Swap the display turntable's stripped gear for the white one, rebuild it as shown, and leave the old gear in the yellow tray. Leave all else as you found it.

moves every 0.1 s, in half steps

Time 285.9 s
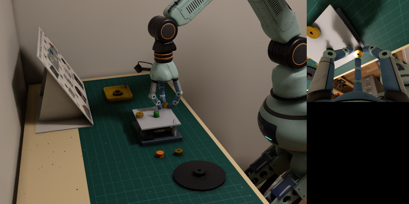C523 R504634565500600499577501564029t500478647i520511646m481512646e572529598

R500500500500452500500
R500498500500406500500i500501500
R500498500500384500500
R500500500500382500500
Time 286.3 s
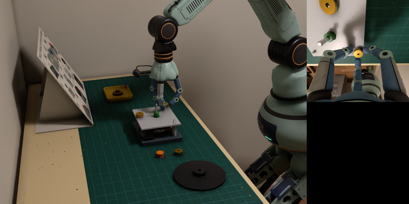C523 R503633565500600500529500596029t500477647i520511646m481512646e573529598

R500500500500382500500
R500500500498380499500
R500500500498382499500
R499500502500384500500
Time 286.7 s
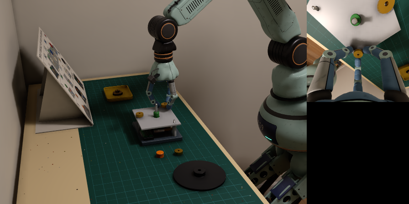C523 R503633565500600500436500577029t500477647i520512646m481512646e573529598

R500500500500382500500
R500500500498380499500
R500500500498380499500
R500500500500384500500
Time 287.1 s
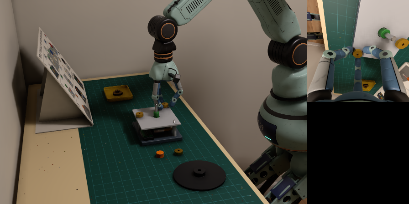C523 R503633565500600500400500498029t500477647i520512646m481512646e573529598

R500500500500382500500
R500500500500380500500
R500500500500380500500
R500500500498382499500
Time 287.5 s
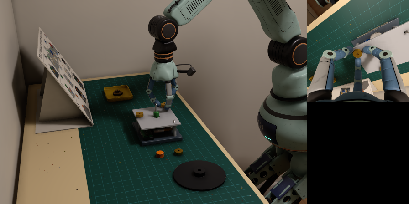C523 R504633565499600500439500421029t500477647i520512646m481512646e573529598

R500500500500380497500
R500500500500380500500
R500500500500382500500
R502500501500384500500
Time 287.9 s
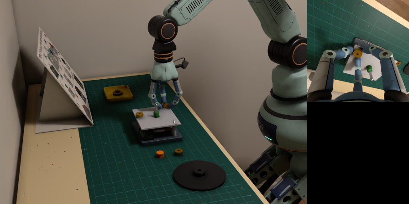C523 R503633565500600500523500403029t500477647i520512646m481512646e573529598

R500500500500382500500
R500500500498380499500
R500500500498382499500
R500500500500382500500t500506499i496497500m504497500
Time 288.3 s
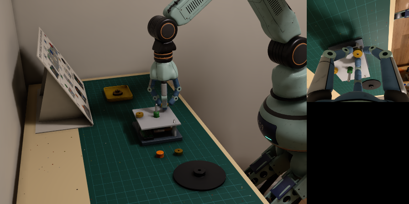C523 R503633565500600500590500457029t500478647i520512646m481512646e572530598

R500500500500382500500
R500502500500390500500t500506500
R500502500500432500500t500499500m504498500
Rt500504498i495497498m505497498
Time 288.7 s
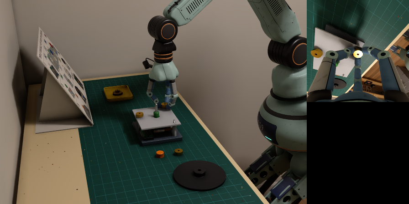C523 R503634565500600500598500519022t500481647i517510647m484509647e572530598

R500500500500496500500t500511494i486492492m514493492
R500500500t500519490i478487486m521489486
Rt500519490i477486485m522488485
R500498500500508500500
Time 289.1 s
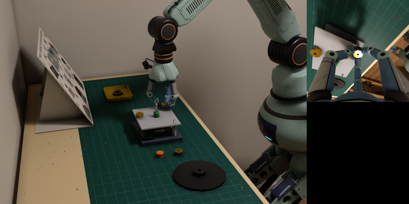C523 R503634565500600500598500519018t500483646i515509646m486508645e572530598

R500498500500548500500
R500498500500588500500i477487486
R500498500500608500500m521488487
R502498501500612500500
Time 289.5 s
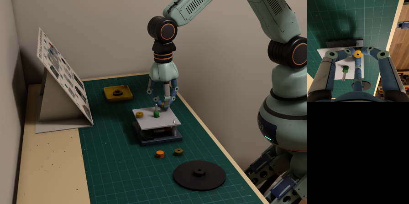C523 R503634565500600500590500456018t500483646i516508646m486508645e572530598

R502498501502612501500
R501498498502612501500
R501498498500612500500
R500498500500610500500
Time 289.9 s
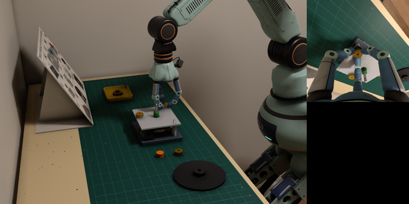C523 R503634565500600500537500407018t500483646i515508646m486508646e572530598

R501498498500610500500
R501498498502612501500
R501498498502610501500
R501498498500612500500
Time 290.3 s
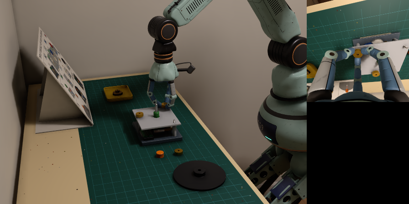C523 R503634566500600500447500415018t500483646i515508646m485508646e572530598

R501498498500612500500
R501498498500612500500
R501498498500612500500
R501498498500610500500
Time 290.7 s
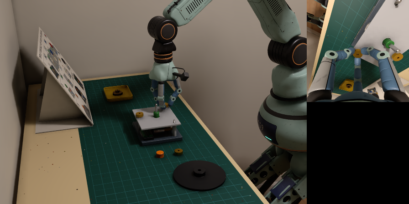C523 R503634566500600500401500483018t500483646i515509646m485508646e572530598

R501498498502610501500
R501498498502610501500
R501498498500610500500i479487486m522487486
R501498498500612500500
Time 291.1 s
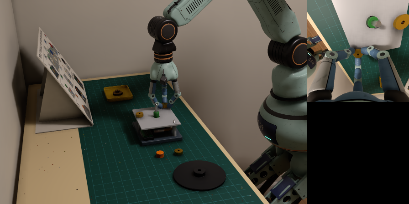C523 R504634566500600500421500562018t500483646i516508646m486509646e572530598

R501498498502612501500
R500498497502604501500i476489486m520485486
R498498499499566502500
R498498499500522500500i474492486m518481486
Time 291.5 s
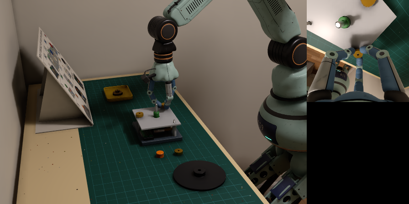C523 R503634565500600500470500595018t500483646i517504646m488513646e572530598

R500498500500504500500i475495486m518479485
Rm517478485
Rt500513493i482494490m516486489
Rt500505498i493499497m505494497
Rt500499500i501500500m499501500
Rt500497500i502502500m497501500
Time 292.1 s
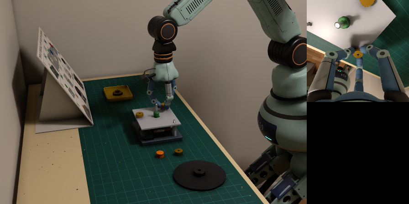C523 R503634565500600500470500595022t500482646i518505646m486514646e572530598

Rt500496500i503502500m497501500
hold
Rt500499500i501501500
Rt500499500i500503500m498499500
Ri500504500m497498500
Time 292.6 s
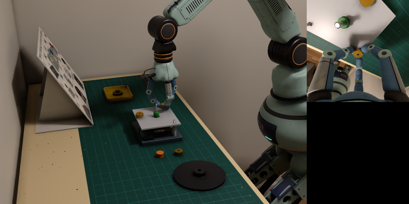C523 R503634565500600500470500595027t500479646i520507646m484515646e572530598

Rt500498500m497498500
Ri500503500m498498500
Rt500499501i500502501
hold
R501496498500498500500m499500500
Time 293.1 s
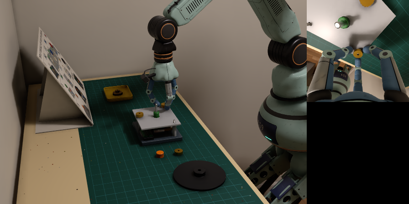C523 R503634565500600500470500595030t500477647i520512647m481512646e572530598

R501478498500484500500
R501460496500462500500t500498500i501501500m498501500
R502452481500434500500
R505452465500410500500
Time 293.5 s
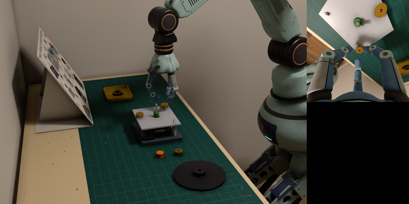C523 R504625563500600500437500578033t500475647i521512647m479513646e575528598

R507466457498400499500
R508478452500398497500
R509488448500396500500
R509494448500398500500
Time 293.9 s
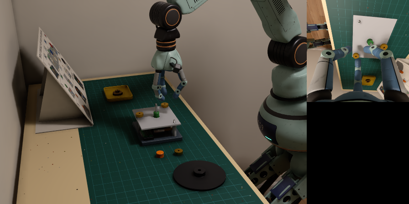C523 R506620552499600500401499511034t500475647i521512647m479513646e575528595

R509500451498398499500
R508504452498398499500
R508506452498396499500
R507506454498396499500
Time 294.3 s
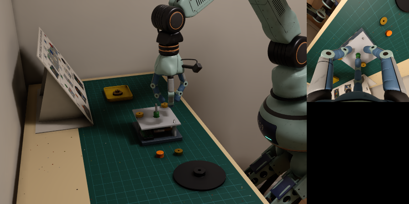C523 R507621541500600500422500438034t500475647i521512647m479513646e574531591

R508510455500396500500
R507512457500398500500
R508516455498398499500
R508518455498398499500
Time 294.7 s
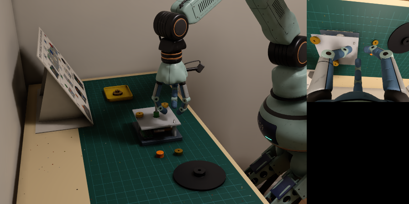C523 R509624531500600500489500401034t500475647i521512647m479513646e572534585

R508520455498398499500
R507520457498398499500
R508526455500396500500
R507530457499398502500
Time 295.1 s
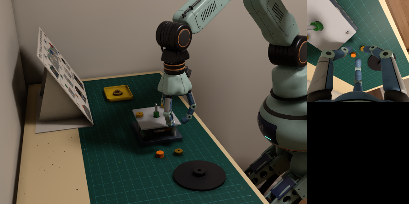C523 R511629522500600501561500421034t500475647i521512647m479513646e570538579

R509536458497396500500
R508542462498398499500
R506546471500408500500
R502544481500426500500
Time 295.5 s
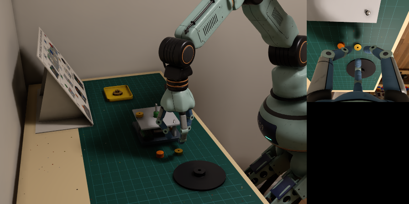C523 R512637515500600500597500475034t500475647i521512647m479513646e568544573

R501526493500458500500
hold
R500500500497498500500
hold
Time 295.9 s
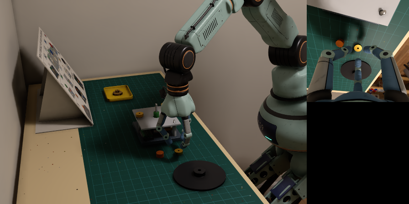C523 R512641513500600500600500494034t500475647i521512647m479513646e567545572

R500500500500500500500
R500504500
R500520500
R500534500
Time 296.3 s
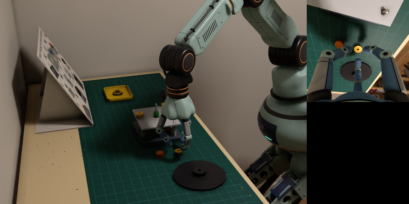C523 R512643513500600500600500494034t500475647i521512647m479513646e567546572

R500534500
R500526500t500506500i495497500m504497500
R502520501
R502512501t500506499
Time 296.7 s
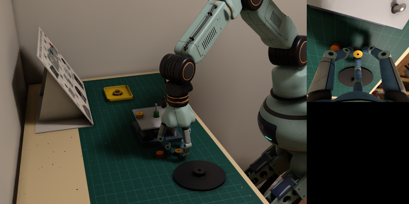C523 R512649513500600500600500494025t500480647i517510647m482511646e565548570

R500506500t500506499i495497499m504497500
Rt500505500i495497500m504498500
Rt500499500i498498500m502499500
Rt500503498i494496497m505497497
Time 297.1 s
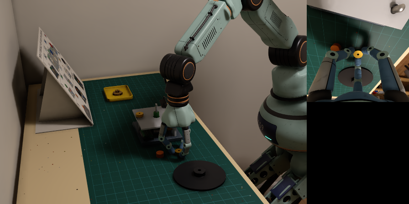C523 R512649514500600500600500494022t500481647i516509647m483510647e565548570

Rt500508496i489493494m511493494
Rt500513494i485491491m515492492
R500500500i486492492
R500486500500496500500t500511495
